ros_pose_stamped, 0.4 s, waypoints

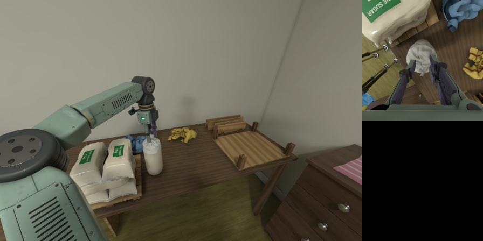R 763 -80 231, 0 0 -100, 85 -53 0, 33. Base. Camera 240 -34 596, 81 -32 -48, -37 -93 0
pose: {position: {x: 0.7629, y: -0.0804, z: 0.2314}, orientation: {x: -0.875, y: -0.485, z: 0.000, w: 0.001}}
gripper: {position: 0.0326}
base: {forward: 0.0000, left: 0.0000, turn_left: 0.000}

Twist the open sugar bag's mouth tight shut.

pose: {position: {x: 0.7627, y: -0.0808, z: 0.2365}, orientation: {x: -0.875, y: -0.484, z: 0.000, w: 0.001}}
gripper: {position: 0.0159}
base: {forward: 0.0001, left: 0.0002, turn_left: 0.000}
